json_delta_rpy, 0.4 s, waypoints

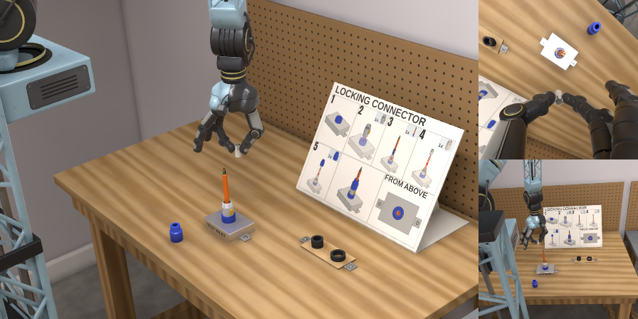R 524 -138 195, 0 3 -100, -46 89 3, 10, tips 0 -17 176, 30 94 176, 0 17 178, -30 96 176. Camera -576 -1513 1071, 55 69 -46, 75 -65 -8

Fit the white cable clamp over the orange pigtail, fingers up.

{"arm": {"position": {"x": -70.2, "y": -29.9, "z": 29.1}, "rotation": {"roll": 0.3, "pitch": 0.5, "yaw": -1.3}, "grip": 0.00, "thumb": {"thumb_x": 0.0, "thumb_y": 10.9, "thumb_z": -4.0}, "index": {"index_x": 0.0, "index_y": 0.0, "index_z": -0.5}, "middle": {"middle_x": 0.0, "middle_y": -18.0, "middle_z": -7.1}, "ring": {"ring_x": 0.0, "ring_y": -2.1, "ring_z": 0.8}}}
